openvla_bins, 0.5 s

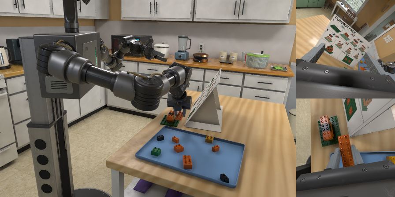R 162 76 1154, 14 64 76, 95 12 -28, 31. L 102 -261 1464, 89 39 -22, -20 -10 -97, 110. Camera 537, 2 -95 -32

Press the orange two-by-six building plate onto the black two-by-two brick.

105 107 208 129 130 127 0 128 128 128 128 128 128 255
